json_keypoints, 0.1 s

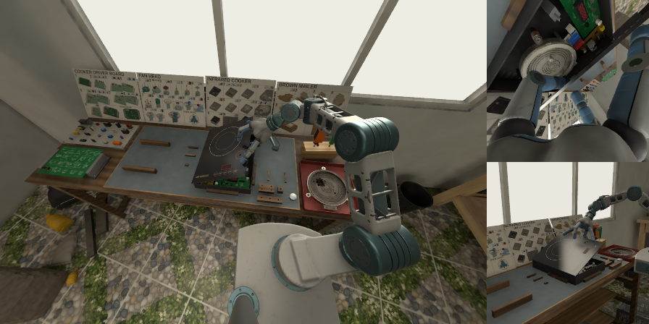R 528 193 191, 5 69 -73, 6 72 69, 22, tips 0 -18 156, 122 0 139, 0 23 157, -124 0 138. Base. Head 3 55. Camera 13 167 762, 57 3 -82, 5 -100 0
{"arm": {"points": [522.4, 111.1, 278.4, 526.7, 178.2, 176.9, 529.0, 208.6, 205.7], "thumb": [0.0, -18.1, 155.6], "index": [122.3, 0.0, 139.2], "middle": [0.0, 22.8, 157.4], "ring": [-123.6, 0.0, 138.4]}, "base": [0.0, 0.0, 0.000], "head": [0.054, 0.961]}

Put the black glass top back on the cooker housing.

{"arm": {"points": [521.3, 98.6, 285.4, 525.7, 170.2, 188.1, 527.3, 191.6, 208.3], "thumb": [0.0, -15.1, 153.8], "index": [123.7, 0.0, 138.0], "ring": [-123.8, 0.0, 137.8]}, "head": [0.053, 0.959]}
